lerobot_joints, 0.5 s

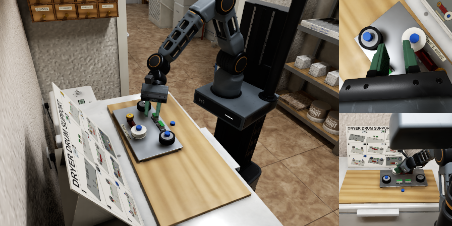R joints 7 22 113 77 35 64, 573 41 110, 55 49 -67, 69 -72 5, 28. Torso joints 458. Camera 1056 629 657, -57 -58 -58, -74 67 6
{"j1.pos": 7.3, "j2.pos": 21.7, "j3.pos": 113.5, "j4.pos": 77.3, "j5.pos": 35.0, "j6.pos": 64.3, "grip.pos": 30, "t1.pos": 458.2}

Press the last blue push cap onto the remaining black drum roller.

{"j1.pos": 11.7, "j2.pos": 17.8, "j3.pos": 124.6, "j4.pos": 67.3, "j5.pos": 49.7, "j6.pos": 50.8, "grip.pos": 30, "t1.pos": 458.2}
